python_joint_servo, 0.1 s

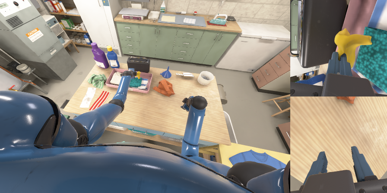R joints -1 0 127 -1 -102 -61, 487 -209 201, 43 0 -90, 80 -46 38, 51. L joints 7 33 54 10 -36 -98, 798 277 131, 79 -1 -62, -62 -8 -78, 4. Torso joints 839. Base. Camera 98 15 850, 52 11 -85, 21 -98 0
right.servo_j([-0.023, -0.004, 2.225, -0.014, -1.773, -1.070])
right.gripper.move(0.051)
left.servo_j([0.117, 0.582, 0.941, 0.176, -0.628, -1.706])
left.gripper.move(0.004)
torso.move(0.839)
base.move(0.000, 0.000, 0.000)

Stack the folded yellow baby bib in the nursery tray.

left.servo_j([0.116, 0.595, 0.892, 0.187, -0.574, -1.720])
left.gripper.move(0.006)
